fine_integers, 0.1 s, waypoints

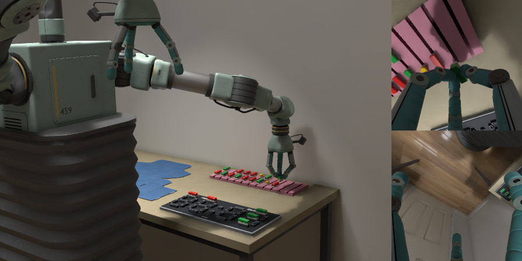R 382 -65 507, 0 0 -100, 0 100 0, 142, tips 0 -82 147, 71 41 147, -71 41 147. L 336 693 66, 1 0 -100, 100 -8 1, 5, tips 0 14 145, 4 -8 142, -6 -8 143. Base. Camera 1074 -831 590, -57 79 -21, 81 58 -3
38172,-6458,50699,1,-31396,34,14210,0,-8181,14668,7070,4081,14674,-7070,4081,14674,33571,69299,6623,23081,21260,81,527,0,1364,14537,403,-788,14222,-552,-762,14277,0,0,0

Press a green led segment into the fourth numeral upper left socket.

38227,-6485,50676,3,-31400,12,14210,0,-8180,14669,7068,4079,14675,-7068,4079,14675,34598,60260,7143,23093,21268,52,4135,0,-2310,11663,-2793,1631,10424,2812,1653,10290,17,-7,1
